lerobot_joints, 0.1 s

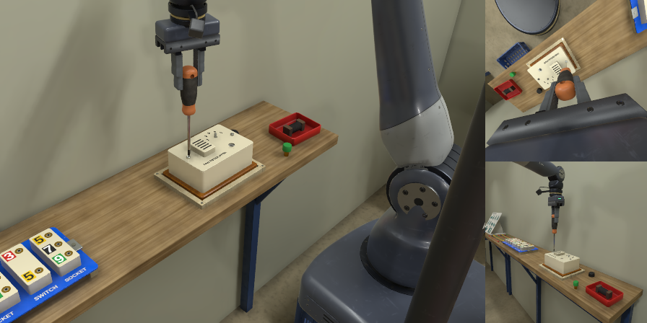R joints -16 30 69 1 81 24, 525 138 258, 0 1 -100, 14 99 1, 31. Torso joints 524. Base. Camera -242 671 720, 61 -55 -57, -64 -76 4
{"j1.pos": -16.1, "j2.pos": 29.7, "j3.pos": 68.7, "j4.pos": 0.7, "j5.pos": 81.2, "j6.pos": 24.0, "grip.pos": 28, "t1.pos": 524.5, "forward.pos": 0.0, "left.pos": 0.0, "turn_left.pos": 0.0}

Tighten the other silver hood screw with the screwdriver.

{"j1.pos": -16.4, "j2.pos": 29.7, "j3.pos": 68.6, "j4.pos": 0.3, "j5.pos": 81.4, "j6.pos": -5.4, "grip.pos": 20, "t1.pos": 524.5, "forward.pos": 0.0, "left.pos": 0.1, "turn_left.pos": 0.0}
